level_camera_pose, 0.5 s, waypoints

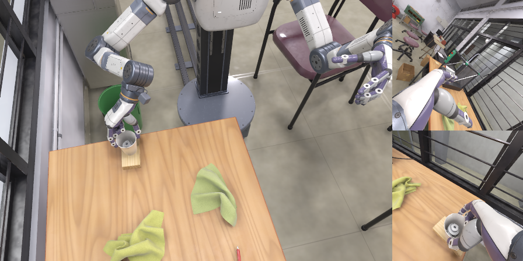R -231 868 514, 16 93 -32, -90 0 -45, 39, tips 15 9 124, 15 83 126, 6 44 65, -10 42 57, -22 41 52. L 364 568 513, -96 10 -25, -24 7 97, 96, tips 15 12 123, 21 -106 124, 4 -106 125, -13 -107 122, -28 -104 102. Base. Camera 1712, -1 85 53, 100 1 0
R442717379516593468410500455039t500500500i500500500m500500500r500500500l500500500 L591642378404510475476507597096t500500500i500500500m500500500r500500500l500500500 B500500500

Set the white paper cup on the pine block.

R442717379516593468410500455058t500488500i500513500m500500506r500500504l500500503
